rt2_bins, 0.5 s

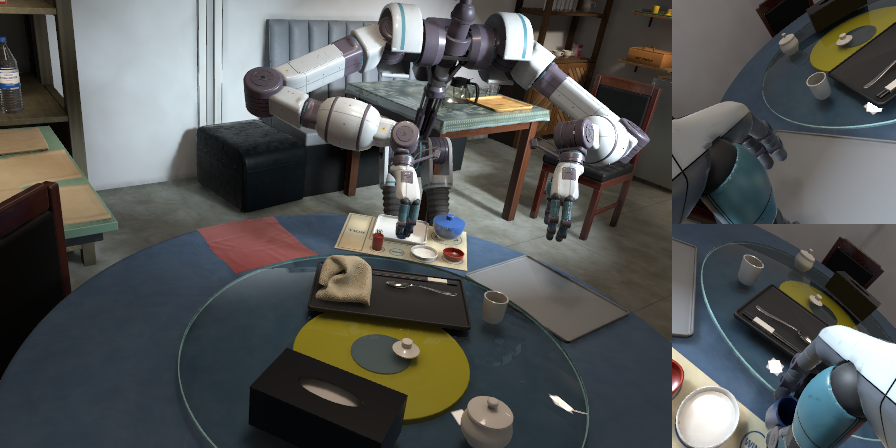R 560 -239 96, 0 0 -100, 98 -19 0, 30, tips 21 30 153, 31 80 155, 6 81 154. L 702 118 175, 1 0 -100, -94 35 -1, 80, tips 22 -8 153, 30 -108 155, 6 -109 155. Base. Camera 1977 -734 794, -88 19 -43, 16 98 9

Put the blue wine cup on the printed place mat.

0 116 128 99 128 128 127 222 128 128 128 128 128 128 128 128 128 128 128 128 128 128 128 83 128 128 128 128 128 128 128 128 128 128 128 128
